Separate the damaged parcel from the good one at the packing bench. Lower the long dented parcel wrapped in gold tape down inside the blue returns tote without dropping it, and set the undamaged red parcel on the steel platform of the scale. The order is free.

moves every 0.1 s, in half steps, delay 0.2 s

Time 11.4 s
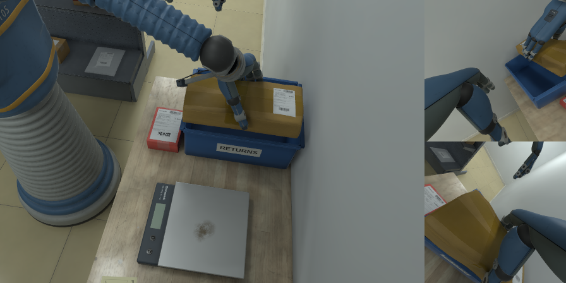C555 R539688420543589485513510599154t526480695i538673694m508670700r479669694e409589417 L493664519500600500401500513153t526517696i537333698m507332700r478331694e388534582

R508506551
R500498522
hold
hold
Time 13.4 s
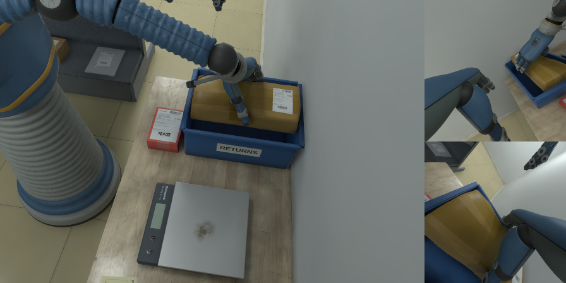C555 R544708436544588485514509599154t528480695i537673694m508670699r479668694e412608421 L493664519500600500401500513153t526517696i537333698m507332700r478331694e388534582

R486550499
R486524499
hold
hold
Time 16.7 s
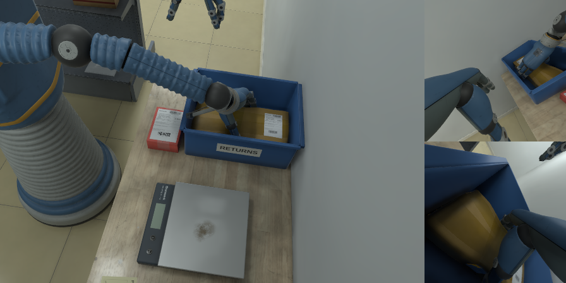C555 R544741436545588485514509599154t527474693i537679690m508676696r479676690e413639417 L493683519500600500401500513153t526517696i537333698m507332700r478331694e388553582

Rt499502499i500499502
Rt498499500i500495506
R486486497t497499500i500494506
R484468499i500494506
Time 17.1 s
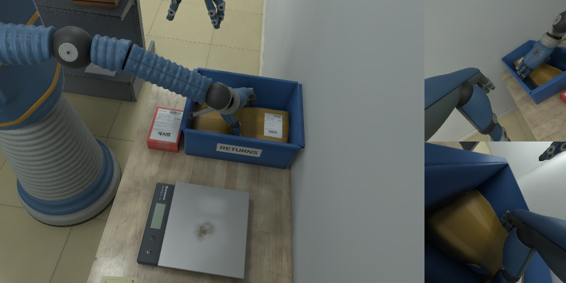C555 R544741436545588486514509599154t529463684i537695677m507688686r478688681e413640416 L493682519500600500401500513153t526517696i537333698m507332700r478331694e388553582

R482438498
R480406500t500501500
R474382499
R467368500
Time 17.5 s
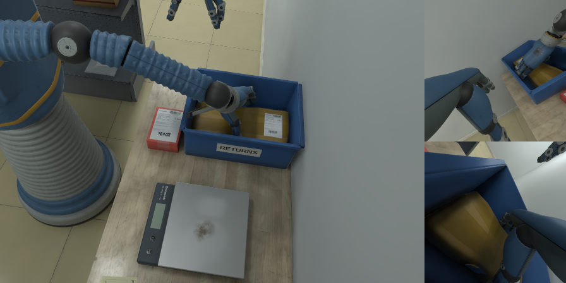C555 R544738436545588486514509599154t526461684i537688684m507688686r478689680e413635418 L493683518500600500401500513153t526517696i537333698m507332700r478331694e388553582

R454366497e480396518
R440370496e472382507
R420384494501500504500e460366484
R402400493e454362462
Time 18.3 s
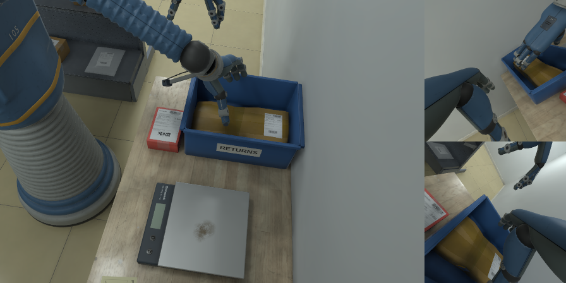C555 R526703435546587485515509599154t526463684i537687685m507688686r478689680e400586421 L493682518500600500401500513153t526517696i537333698m507332700r478331694e388554582

R358490495506498509500e452432474
R359496493e454440475
R359500491504498509500e454446473
R359498491504498509500e455450471 L496496497
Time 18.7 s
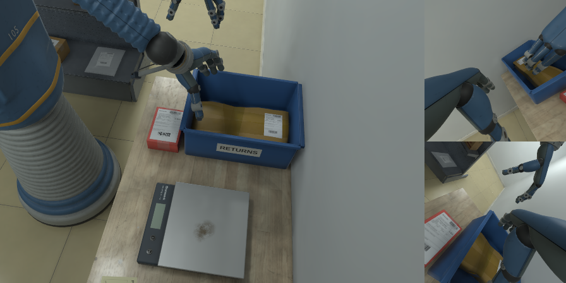C555 R503698435545588487514508599154t526463684i537687685m507688686r478689680e388566415 L493682519500600500401500513153t526517696i537333698m507332700r478331694e388554582

R361510491e460460466
R367526492504500509500e473474472
R385556492e500500471
R416588492e534534464
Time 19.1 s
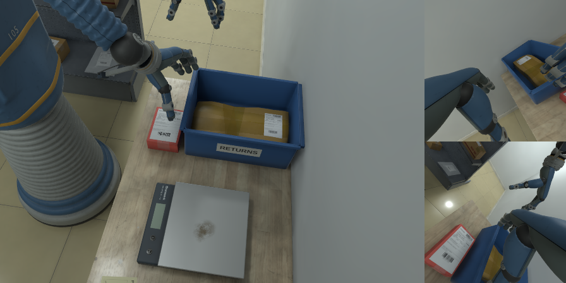C555 R480698434543589488513506599154t526463684i537687685m507688686r478689680e378554407 L493682519500600500401500513153t526517696i537333698m507332700r478331694e388554582

R453614493e565564460
R483626493e583588461
R501614494501498504500e581590473
R505588495
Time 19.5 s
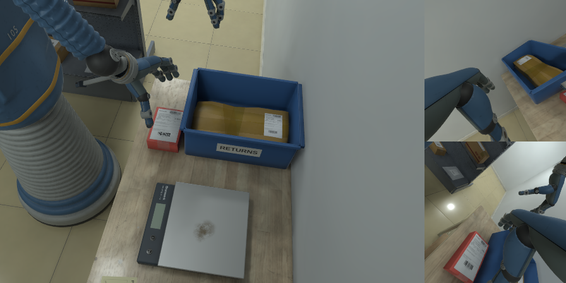C555 R465710433541590489514506599154t526463684i537687685m507688686r478689680e378555399 L493682519500600500401500513153t526517696i537333698m507332700r478331694e388554582

R503556496
R498526498
hold
hold
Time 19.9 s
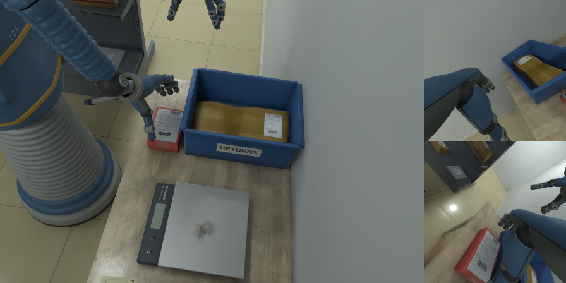C555 R466727433539591490512506599154t526463684i537687685m507688686r478689680e388567395 L493683519500600500401500513153t526517696i537333698m507332700r478331694e388554582

L498498498
hold
hold
hold
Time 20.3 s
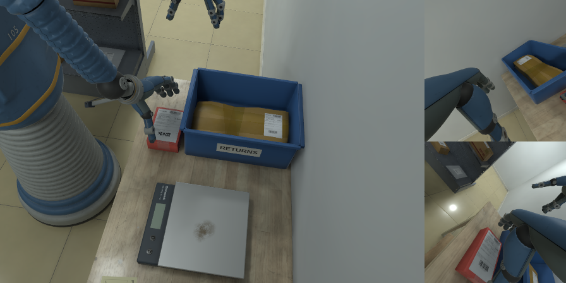C555 R465728433540591490512506599154t526463684i537687685m507688686r478689680e389568395 L493682519500600500401500513153t526517696i537333698m507332700r478331694e388554582

R494496497
R493494496
hold
hold
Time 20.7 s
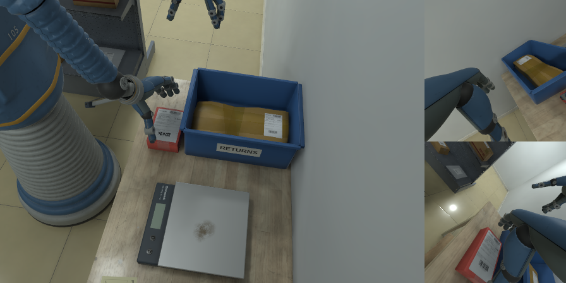C555 R465728433539591490512506599154t526463684i537687685m507688686r478689680e389568395 L493683519500600500401500513153t526517696i537333698m507332700r478331694e388554582

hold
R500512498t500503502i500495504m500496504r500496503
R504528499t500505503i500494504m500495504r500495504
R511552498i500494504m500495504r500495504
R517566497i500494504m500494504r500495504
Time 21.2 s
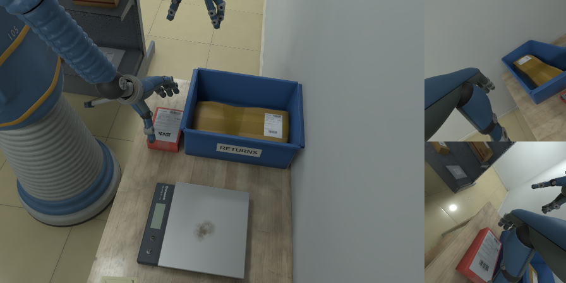C555 R465728432540591490513505599154t526463684i537687686m507688686r478688681e389568395 L493683519500600500401500513153t526517696i537333698m507332700r478331694e388554582

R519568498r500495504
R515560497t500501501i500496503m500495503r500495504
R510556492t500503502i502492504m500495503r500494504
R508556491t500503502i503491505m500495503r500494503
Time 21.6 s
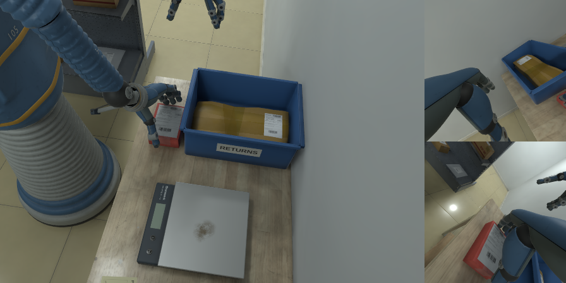C555 R468737433539592491512504599154t526468687i535683689m508680692r478681686e395576394 L493683519500600500401500513153t526517696i537333698m507332700r478331694e388554582

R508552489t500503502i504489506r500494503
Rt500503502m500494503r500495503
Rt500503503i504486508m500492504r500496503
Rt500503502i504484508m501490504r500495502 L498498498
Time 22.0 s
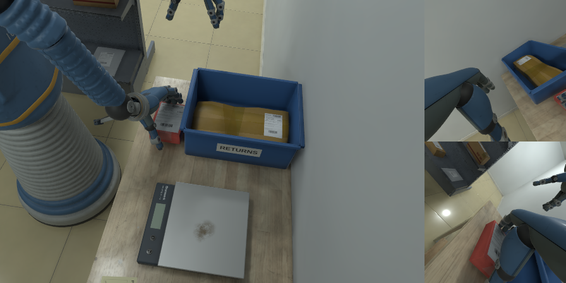C555 R469740434541591501510494599154t526471689i533686688m507681693r478674690e398583387 L493682518500600500401500513153t526517696i537333698m507332700r478331694e389554582

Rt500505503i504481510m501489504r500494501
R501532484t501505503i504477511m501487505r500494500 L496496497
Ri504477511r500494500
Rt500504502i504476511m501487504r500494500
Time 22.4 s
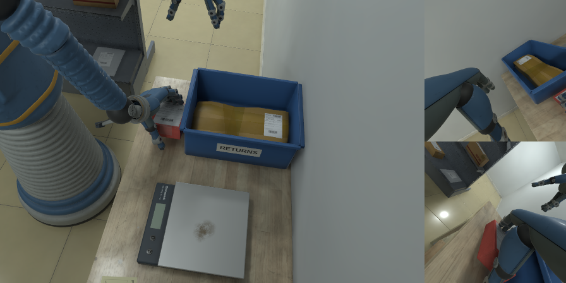C555 R470741435542591504509492599154t526474692i533689688m506683694r478668693e399584386 L493683519500600500401500513153t526517696i537333698m507332700r478331694e389554582

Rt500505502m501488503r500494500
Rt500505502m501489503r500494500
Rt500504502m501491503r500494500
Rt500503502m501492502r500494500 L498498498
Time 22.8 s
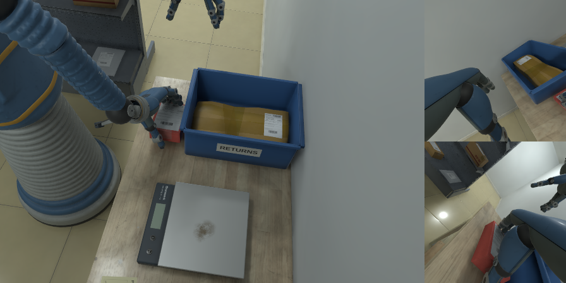C555 R469740435542591505509491599154t527480695i532681692m506676697r478660693e398584385 L493682519500600500401500513153t526517696i537333698m507332700r478331694e389554582

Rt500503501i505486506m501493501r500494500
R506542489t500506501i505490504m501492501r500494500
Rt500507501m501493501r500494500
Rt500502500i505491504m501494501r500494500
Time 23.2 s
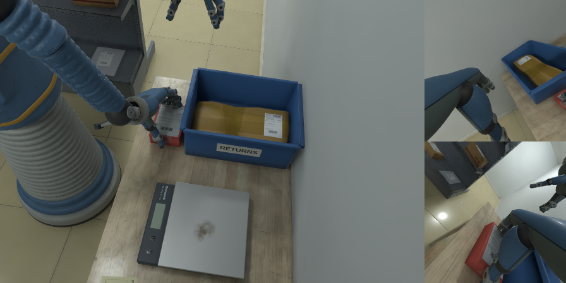C555 R469740434542591506509490599154t526484697i532676694m506672698r478653693e398584384 L493682518500600500401500513153t526517696i537333698m507332700r478331694e389554582

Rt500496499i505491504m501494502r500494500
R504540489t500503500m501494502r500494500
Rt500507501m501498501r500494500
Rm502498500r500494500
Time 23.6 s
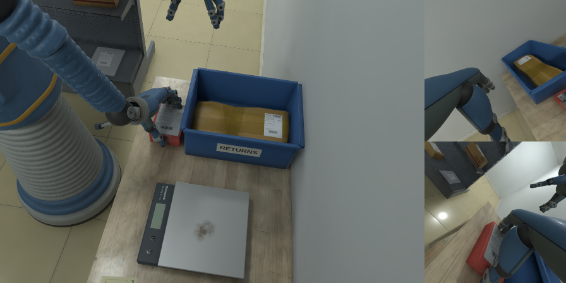C555 R469740434542591505509490599154t527488697i533680693m506673697r478645693e398584384 L493682518500600500401500513153t526517696i537333698m507332700r478331694e389554582

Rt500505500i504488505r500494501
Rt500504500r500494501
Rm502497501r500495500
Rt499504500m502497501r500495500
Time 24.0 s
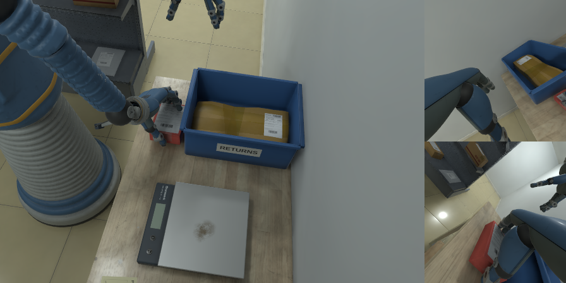C555 R470741434542591505509491599154t527495698i533683691m505676696r478638693e398584385 L493682518500600500401500513153t526517696i537333698m507332700r478331694e389554582

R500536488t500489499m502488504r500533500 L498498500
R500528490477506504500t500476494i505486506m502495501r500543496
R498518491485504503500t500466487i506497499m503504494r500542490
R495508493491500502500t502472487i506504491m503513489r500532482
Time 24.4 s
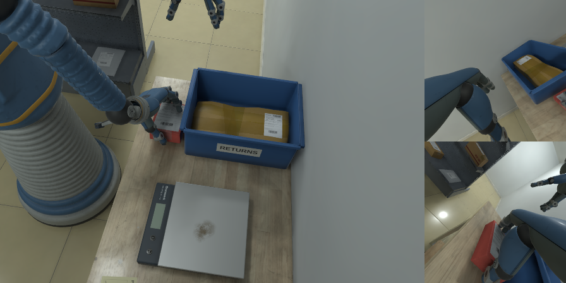C555 R470741434542591504509491599154t526497698i533685691m505677696r478638695e398584385 L493682519500600500401500513153t526517696i537333698m507332700r478331694e389554582

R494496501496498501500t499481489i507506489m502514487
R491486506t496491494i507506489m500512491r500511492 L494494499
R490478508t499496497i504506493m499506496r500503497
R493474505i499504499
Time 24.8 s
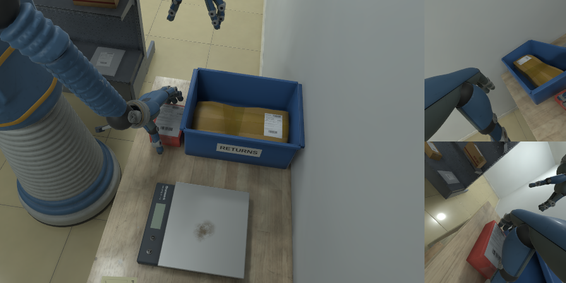C555 R470742433541591507509488599154t528461685i537686683m508686686r478689679e398586382 L494683518500600500401500513153t526517696i537333698m507332700r478331694e389554582

R493474503492500500500i497502503
R495466505489500502500i496499504
R496458509487500502500
R496454522485502503500i499499501
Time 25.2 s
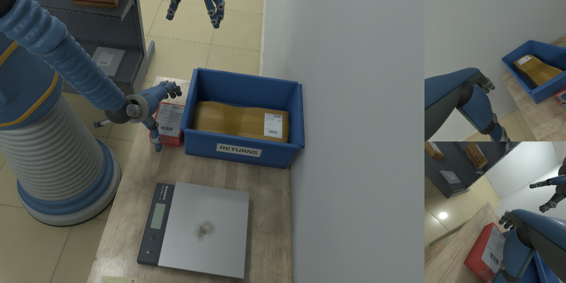C555 R469738434542591504509491599154t526457682i539693679m507692682r478692676e397582385 L493682519500600500401500513153t526517696i537333698m507332700r478331694e388554583

R498458532483502503500e486464569
R498468540484500501500
R501480539487500502500
R501490527492500500500
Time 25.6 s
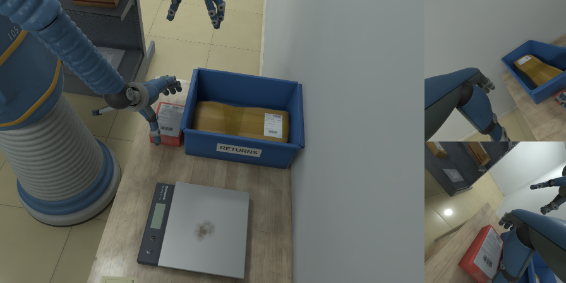C555 R469732437540591497510499600154t527457682i537691681m507692682r478692676e393573394 L493682518500600500401500513153t526517696i537333698m507332700r478331694e388554582

hold
hold
hold
hold
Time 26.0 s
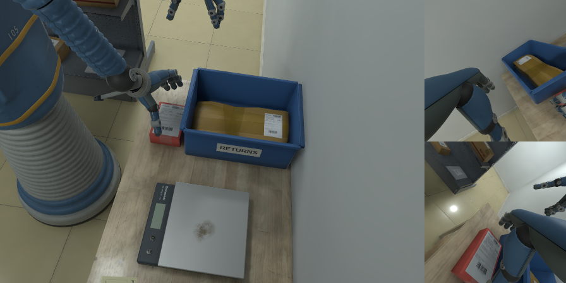C555 R469730442540591490510506599154t527457682i537691681m507692682r478692676e392570402 L493682519500600500401500513153t526517696i537333698m507332700r478331694e388554582

hold
R498510498t500506502i500495504m500495504r500496504
R501524494
R504546491500504500500i500495504m500495504r500496504
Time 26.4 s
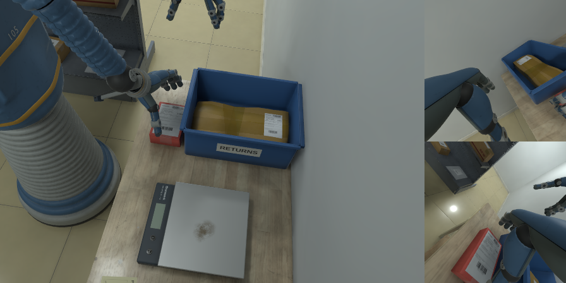C555 R469730442540591491510506599154t527457682i537691681m507692682r478692676e392570402 L493682518500600500401500513153t526517696i537333698m507332700r478331694e388554582

R507558487500506498500t500505503i500496504m500495504r500495504
R507560487500506498500t500505503i500496504m500495504r500495504
R505552487500504498500i500495504m500495504r500495504
R502542490500504498500i500494504m500495504r500495504
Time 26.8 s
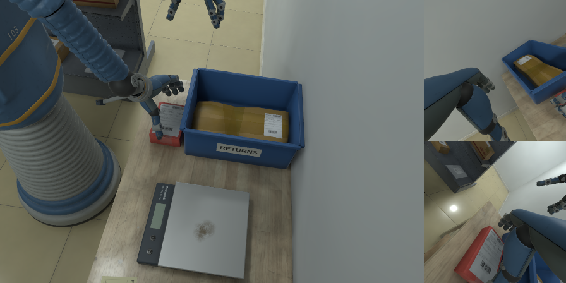C555 R470736441539591490511506599154t527463684i537686686m507686687r478688681e395575401 L493682519500600500401500513153t526517696i537333698m507332700r478331694e388554582

R502532492t500501501i500494504m500495504r500495504
Rt500502502i500495504m500495504r500495504
R498508498t500503502i500495503m500495503r500494504
R496500497500500500500t500503502i500499500m500494503r500494503
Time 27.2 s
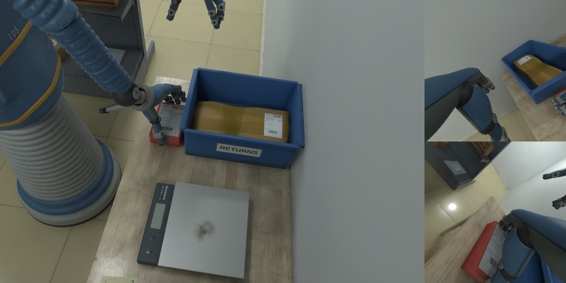C555 R472744439539591489514506599154t527468687i537679691m507680692r478681686e399582400 L493682519500600500401500513153t526517696i537333698m507332700r478331694e388554582

Rt500504502m500494503r500494503
Rt500504503m500495503r500495503
Rt500504503m500496503r500496503
Rt500499500m500496502r499495502
